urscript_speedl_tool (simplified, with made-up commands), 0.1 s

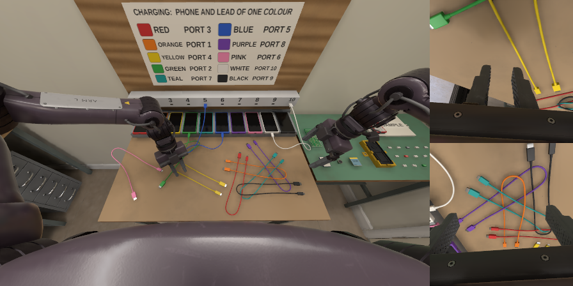R 357 461 283, -25 97 3, -12 0 -99, 110. L -145 559 245, 21 92 -33, 85 0 53, 26. Base. Head 0 55. Camera 637, 0 82 57, 100 0 0

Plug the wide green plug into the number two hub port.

right: speedl(in_tool([0.000, 0.000, 0.000, 0.00, 0.00, 0.00]), a=5)
right: rq_move(1)
left: speedl(in_tool([-0.003, -0.129, 0.026, 0.58, -0.01, 1.35]), a=5)
left: rq_move(194)
set_base([0.000, 0.000, 0.00])
set_head([0.00, 0.00])
